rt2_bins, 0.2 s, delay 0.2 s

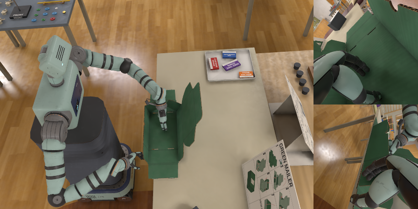R 397 -250 32, 50 -5 -86, 26 96 10, 43, tips 13 12 104, 18 67 105, 4 67 105. L 520 -4 15, 0 -1 -100, -22 98 -1, 44, tips 12 -10 104, 18 -66 105, 4 -67 105. Base. Camera 660 -950 1519, -10 59 -80, 99 2 -11

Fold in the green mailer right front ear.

0 148 135 129 138 140 140 119 128 128 128 128 128 128 128 128 128 128 128 128 128 128 128 123 128 128 128 128 128 128 128 127 128 128 128 128
